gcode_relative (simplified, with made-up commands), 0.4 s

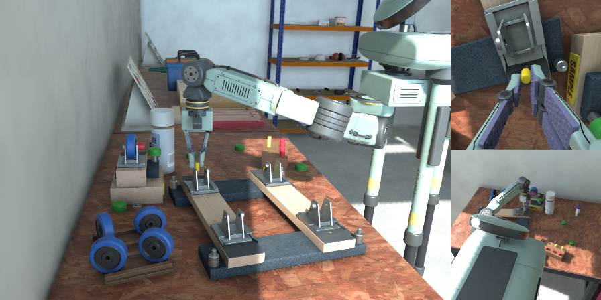R 773 85 107, 0 0 -100, 100 -8 0, 12. Base. Camera 865 1224 513, -14 -94 -31, -99 14 3

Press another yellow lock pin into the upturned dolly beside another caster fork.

G91 G1 X0.7 Y0.1 Z-15.9 A0.0 B0.0 C0.0 S0.4
